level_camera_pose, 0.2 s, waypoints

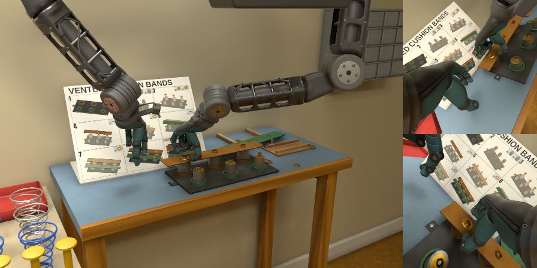R -47 442 1125, -2 100 4, -71 -4 71, 35, tips 17 13 112, 14 84 113, 6 43 74, -10 40 66. L -169 391 1001, 1 100 0, 0 0 -100, 51, tips 15 -14 125, 24 -80 125, 7 -80 125, -10 -40 66. Base. Camera 500, 0 31 95, 100 0 0
R488610531498600504429496571035t500500500i500500500m500500500r500500500 L458598500501600500500500400051t500500500i500500500m500500500r500500500 B500500500

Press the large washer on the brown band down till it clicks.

R489601532499600502429498571059t500483512i500511512m500500501r500501500 Lt500501500r500500499
